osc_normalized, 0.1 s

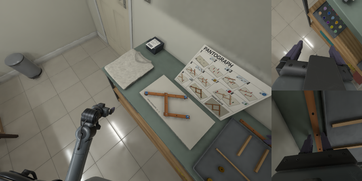R 401 -778 29, 0 0 -100, -79 61 0, 31. L 369 260 16, 47 2 -88, 1 -100 -2, 94. Base. Camera 220 14 718, 42 10 -90, 23 -97 0

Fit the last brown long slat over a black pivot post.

[0.001, 0.003, -0.029, -0.001, -0.001, -0.009, 0.34, 0.000, 0.000, 0.000, 0.000, 0.000, 0.000, -1.00, 0.000, 0.000, 0.000]
